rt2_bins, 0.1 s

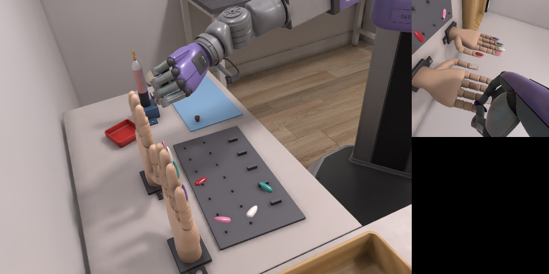R 711 -390 962, 57 -73 -38, 82 55 17, 0, tips 18 38 104, 19 56 103, 7 33 78, -8 30 70, -17 30 62. Base. Camera 1126 35 1312, -64 -47 -61, -52 85 -11

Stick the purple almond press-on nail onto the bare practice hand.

0 128 128 128 126 127 130 255 128 128 128 128 128 128 128 128 128 128 128 128 128 128 128 128 128 128
